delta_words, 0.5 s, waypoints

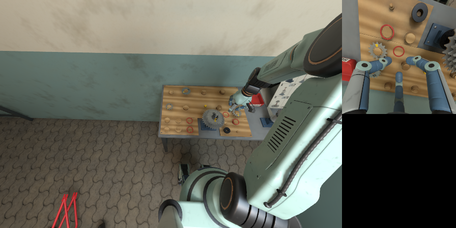R 388 617 367, -1 100 0, -95 0 30, 38, tips 0 -27 147, 23 13 147, -23 14 146. Base. Camera 1507, 0 89 46, 100 0 0

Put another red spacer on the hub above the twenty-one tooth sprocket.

R down 88 away 1 cw 9 open 1t500500500i500500500m500500500 B500500500
